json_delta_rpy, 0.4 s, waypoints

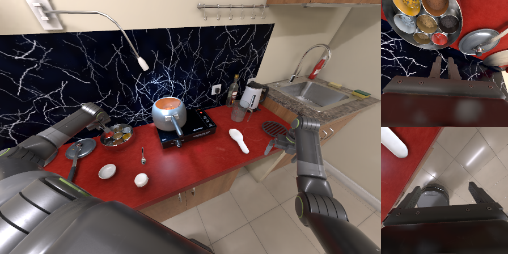R 641 -234 940, 0 0 -100, 0 -100 0, 110. L 434 742 965, 20 54 -82, -94 35 0, 15. Camera 133 35 1480, 67 28 -68, 39 -92 0

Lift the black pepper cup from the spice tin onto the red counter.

{"right": {"position": {"x": -0.9, "y": 0.4, "z": -55.1}, "rotation": {"roll": 0.0, "pitch": -0.1, "yaw": 0.0}}, "left": {"position": {"x": -0.8, "y": -0.3, "z": -56.3}}}
